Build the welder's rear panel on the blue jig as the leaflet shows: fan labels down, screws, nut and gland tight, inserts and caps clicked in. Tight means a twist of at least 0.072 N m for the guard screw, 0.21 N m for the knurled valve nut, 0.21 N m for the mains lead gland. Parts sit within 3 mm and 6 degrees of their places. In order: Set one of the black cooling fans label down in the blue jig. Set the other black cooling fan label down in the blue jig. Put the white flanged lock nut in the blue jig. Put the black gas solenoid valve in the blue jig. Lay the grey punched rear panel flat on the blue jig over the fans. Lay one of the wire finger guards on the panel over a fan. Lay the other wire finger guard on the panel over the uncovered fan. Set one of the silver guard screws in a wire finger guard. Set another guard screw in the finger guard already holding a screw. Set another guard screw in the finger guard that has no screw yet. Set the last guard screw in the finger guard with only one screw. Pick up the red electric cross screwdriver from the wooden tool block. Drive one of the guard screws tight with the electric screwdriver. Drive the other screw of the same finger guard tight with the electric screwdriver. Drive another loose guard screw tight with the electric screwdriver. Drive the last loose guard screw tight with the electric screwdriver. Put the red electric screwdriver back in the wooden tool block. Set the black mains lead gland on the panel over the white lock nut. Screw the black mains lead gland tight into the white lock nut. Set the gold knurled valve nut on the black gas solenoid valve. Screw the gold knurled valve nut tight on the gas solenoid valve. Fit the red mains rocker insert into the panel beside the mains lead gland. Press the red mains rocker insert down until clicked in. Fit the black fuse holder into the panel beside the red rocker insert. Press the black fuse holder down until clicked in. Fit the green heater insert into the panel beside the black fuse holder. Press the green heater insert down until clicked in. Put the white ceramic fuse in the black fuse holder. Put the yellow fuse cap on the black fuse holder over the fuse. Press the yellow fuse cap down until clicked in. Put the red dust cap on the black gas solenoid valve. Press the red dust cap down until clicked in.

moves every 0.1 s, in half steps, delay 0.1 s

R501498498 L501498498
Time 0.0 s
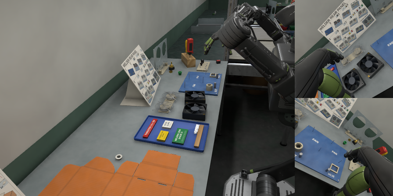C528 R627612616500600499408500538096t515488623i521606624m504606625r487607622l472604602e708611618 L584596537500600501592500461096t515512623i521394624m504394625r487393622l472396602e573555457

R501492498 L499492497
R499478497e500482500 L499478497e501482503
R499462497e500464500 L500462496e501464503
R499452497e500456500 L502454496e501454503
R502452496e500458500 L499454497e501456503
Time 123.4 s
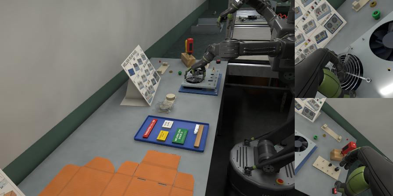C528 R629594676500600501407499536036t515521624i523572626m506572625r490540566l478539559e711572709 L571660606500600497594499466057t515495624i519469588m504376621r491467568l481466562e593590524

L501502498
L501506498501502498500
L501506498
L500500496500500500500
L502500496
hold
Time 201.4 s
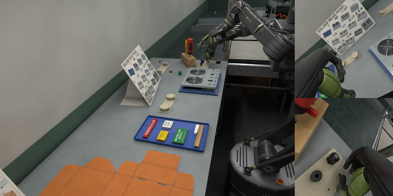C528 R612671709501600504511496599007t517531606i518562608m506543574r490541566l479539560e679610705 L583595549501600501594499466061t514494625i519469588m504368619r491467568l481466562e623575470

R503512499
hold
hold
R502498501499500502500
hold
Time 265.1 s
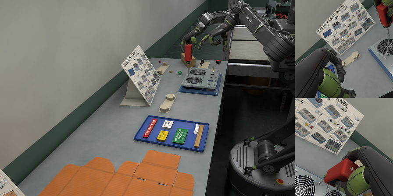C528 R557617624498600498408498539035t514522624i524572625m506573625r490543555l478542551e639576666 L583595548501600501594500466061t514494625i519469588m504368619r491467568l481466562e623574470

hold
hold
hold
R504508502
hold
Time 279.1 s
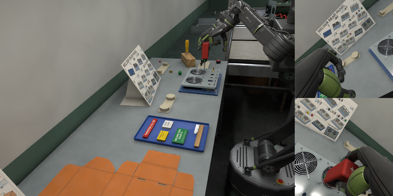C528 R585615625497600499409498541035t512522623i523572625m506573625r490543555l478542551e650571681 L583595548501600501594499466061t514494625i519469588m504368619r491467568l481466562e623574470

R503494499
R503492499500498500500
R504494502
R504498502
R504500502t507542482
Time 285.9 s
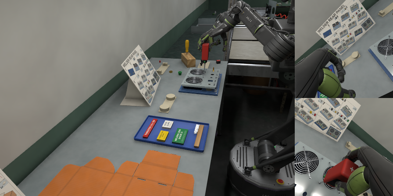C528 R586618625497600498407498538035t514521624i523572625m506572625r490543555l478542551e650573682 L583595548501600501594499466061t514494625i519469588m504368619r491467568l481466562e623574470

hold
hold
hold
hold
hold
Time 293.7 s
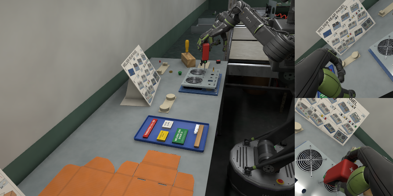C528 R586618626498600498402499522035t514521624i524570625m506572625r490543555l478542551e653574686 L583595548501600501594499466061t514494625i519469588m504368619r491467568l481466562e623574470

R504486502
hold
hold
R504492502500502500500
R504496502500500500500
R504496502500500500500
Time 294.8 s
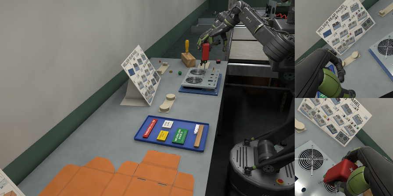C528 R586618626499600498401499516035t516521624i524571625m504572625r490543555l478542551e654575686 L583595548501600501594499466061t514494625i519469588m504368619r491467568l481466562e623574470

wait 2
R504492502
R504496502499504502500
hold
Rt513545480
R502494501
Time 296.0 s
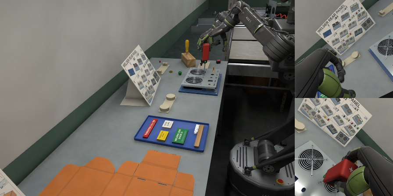C528 R586618626499600498401499516035t516521624i524571625m505572625r490543555l478542551e654575687 L583595548501600501594499466061t514494625i519469588m504368619r491467568l481466562e623574470

R504490502499502502500
R504496502500500500500
R504496502500498500500
R502496501500496500500
R504494502500496500500t511545480
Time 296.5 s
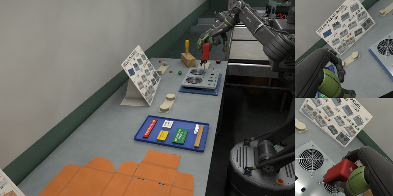C528 R586618626498600498401498514035t517521624i524571625m505572625r490543555l478542551e654575687 L583595548501600501594500466061t514494625i519469588m504368619r491467568l481466562e623574470

R504490502500498500500
R504486502
R504484502
hold
Rt509544480
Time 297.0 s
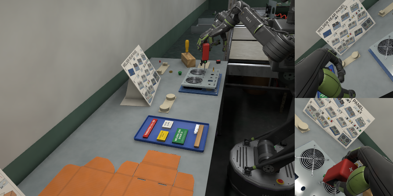C528 R586618626499600498401499510035t518521624i524571625m504571625r490543555l478542551e654576688 L583595548501600501594499466061t514494625i519469588m504368619r491467568l481466562e623575470

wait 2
R504492502
R504496502
R504496502500502500500t508544481
hold
R502492501
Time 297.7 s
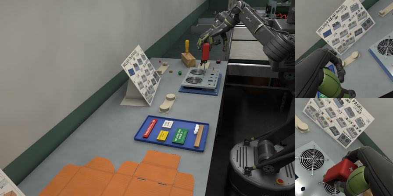C528 R586618626498600498401498510035t517521624i524571625m504572625r490543555l478542551e655576688 L583595548501600501594500466061t514494625i519469588m504368619r491467568l481466562e623574470

R502488501
R504484502
R504480502
hold
Rt507544481
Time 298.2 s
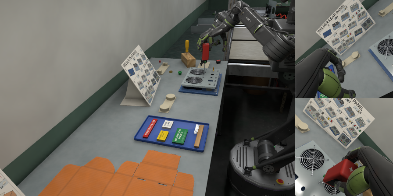C528 R585617626499600498401499510035t516521624i524571625m504572625r490543555l478542551e654576688 L582595548501600501594499466061t514494625i519469588m504368619r491467568l481466562e623575470

Rt504544481m501479491
hold
hold
R506500501
R502506501
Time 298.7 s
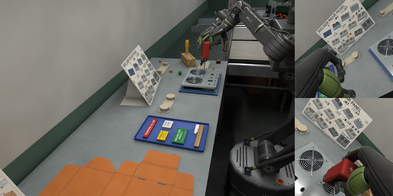C528 R586615626498600498401498511035t515521624i524571625m506572625r490543555l478542551e655575687 L583595548501600501594500466061t514494625i519469588m504368619r491467568l481466562e623574470

R501506503
R502504501
hold
hold
hold
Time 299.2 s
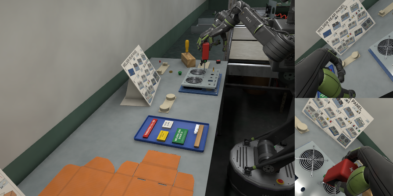C528 R585617626498600498401499511035t515521624i524571625m506572625r490543555l478542551e654575687 L583595548501600501594499466061t514494625i519469588m504368619r491467568l481466562e623574470

R504496502
hold
hold
hold
hold
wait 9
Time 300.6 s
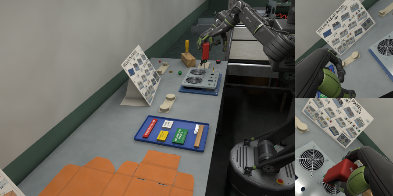C528 R585617626498600498401499511035t515521624i524571625m506572625r490543555l478542551e654575687 L583595548501600501594499466061t514494625i519469588m504368619r491467568l481466562e623574470

hold
hold
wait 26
Rt506544481
hold
hold
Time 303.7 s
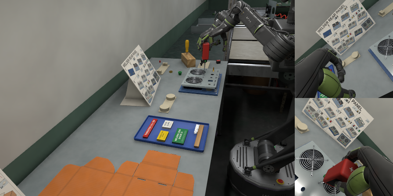C528 R585617626498600498401499511035t515521624i524571625m506572625r490543555l478542551e654575687 L583595548501600501594499466061t514494625i519469588m504368619r491467568l481466562e623574470

R504490502e503490499
R503484503
R499474513500502500500
R491470524500506500500
R479474552500512500500
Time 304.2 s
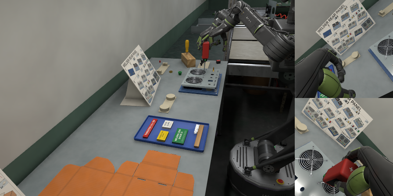C528 R585614627499600498401499511035t516521624i524571625m506572625r490543555l478542551e655574687 L583595548501600501594499466061t514494625i519469588m504368619r491467568l481466562e623574470

R467484577500516500500
R460490592500518500500
R459492595500520500500
R460494592500520500500e506504507
R462498584500518500500e501502503
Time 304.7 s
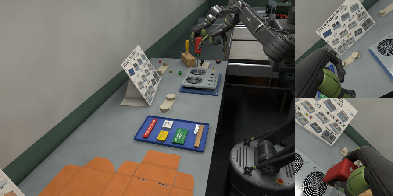C528 R576611646499600498403499526035t516521624i524571625m506572625r490543555l478542551e658575691 L583595549501600501594499466061t514494625i519469588m504368619r491467568l481466562e623574470

R473506560500514500500e501506503
R486514535502508501500
R498510514502504501500
hold
hold
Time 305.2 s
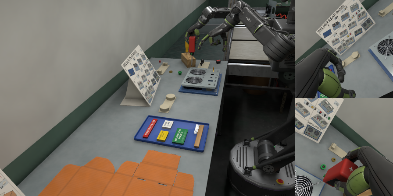C528 R570614660499600498407500536035t516521624i524571625m506571625r490543555l478542551e658576691 L583595549501600501594499466061t514494625i519469588m504368619r491467568l481466562e623574470

R503494499
hold
R503500499
R503506497499500502500
R505510498
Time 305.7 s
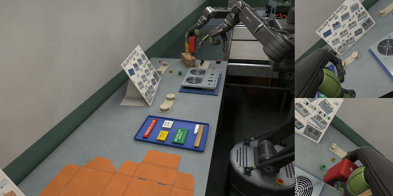C528 R570614660499600498407500536035t516521624i524571625m506571625r490543555l478542551e658576691 L583595548501600501594499466061t514494625i519469588m504368619r491467568l481466562e623574470

R505508498
hold
hold
hold
hold
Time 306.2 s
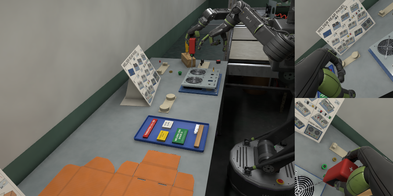C528 R570616660498600498407499536035t516521624i524571625m506571625r490543555l478542551e659577692 L583595549501600501594499466061t514494625i519469588m504368619r491467568l481466562e623574470

R502494501
hold
R504498502
hold
hold
Rt504544481i498479493m499480492
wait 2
R503498499
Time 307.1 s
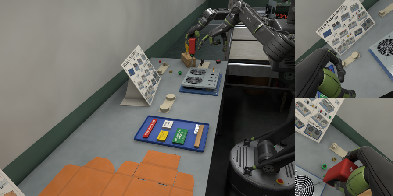C528 R570616660498600498407499536035t516521624i524572625m505572625r490543555l478542551e659578692 L583595549501600501594499466061t514494625i519469588m504368619r491467568l481466562e623574470

hold
R503500499
R504500502
R504502502
hold
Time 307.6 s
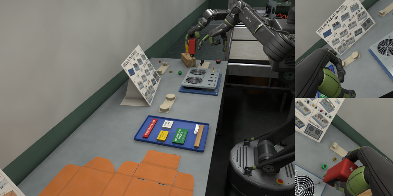C528 R570617660498600498407499536035t516521624i524572625m505572625r490543555l478542551e658578692 L583595548501600501594499466061t514494625i519469588m504368619r491467568l481466562e623574470

R502502501
R502504501
R503506499
hold
R504506502
hold
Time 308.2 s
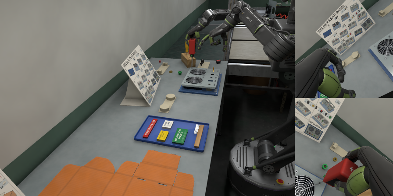C528 R570617659498600498407499536035t516521624i524572625m505572625r490543555l478542551e658578692 L583595548501600501594500466061t514494625i519469588m504368619r491467568l481466562e623574470

hold
R504508502
hold
hold
hold
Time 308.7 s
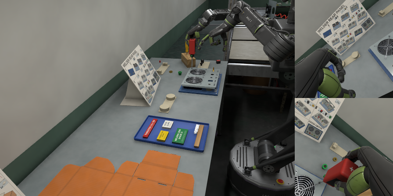C528 R570617660498600498407499536035t516521624i524572625m505572625r490543555l478542551e658578692 L583595548501600501594500466061t514494625i519469588m504368619r491467568l481466562e623574470

hold
hold
hold
hold
hold
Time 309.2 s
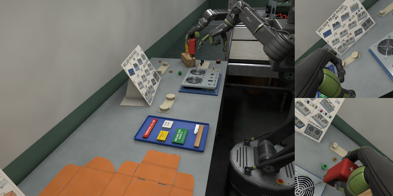C528 R570617660498600498407499536035t516521624i524572625m505572625r490543555l478542551e658578692 L583595548501600501594499466061t514494625i519469588m504368619r491467568l481466562e623574470

hold
R502508501t503543481
hold
R504508502
hold
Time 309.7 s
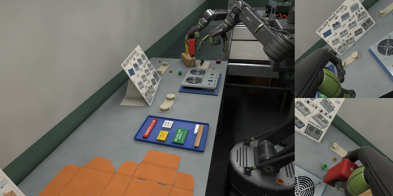C528 R570618660498600498407499536035t514521624i524571625m505572625r490543555l478542551e658579692 L583595548501600501594500466061t514494625i519469588m504368619r491467568l481466562e623574470

hold
hold
hold
R504508502
hold
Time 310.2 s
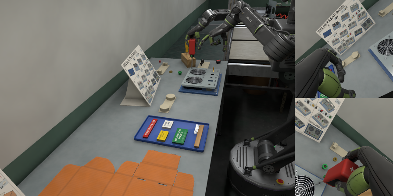C528 R570618660498600498407499536035t514521624i524571625m505572625r490543555l478542551e658579692 L583595548501600501594500466061t514494625i519469588m504368619r491467568l481466562e623574470

hold
hold
Rt506543482
R504508502
hold
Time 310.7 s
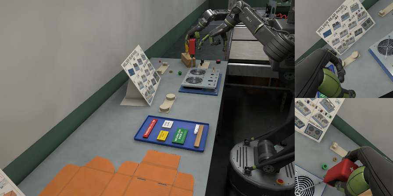C528 R570618660498600498407499536035t514521624i524571625m505572625r490543555l478542551e658579692 L583595548501600501594500466061t514494625i519469588m504368619r491467568l481466562e623574470

hold
hold
hold
hold
R504508502
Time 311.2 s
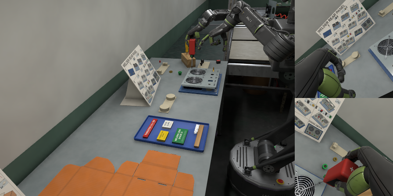C528 R570618660498600498407499536035t515521624i524571625m505572625r490543555l478542551e658579692 L583595548501600501594500466061t514494625i519469588m504368619r491467568l481466562e623574470

hold
hold
hold
hold
R504508502
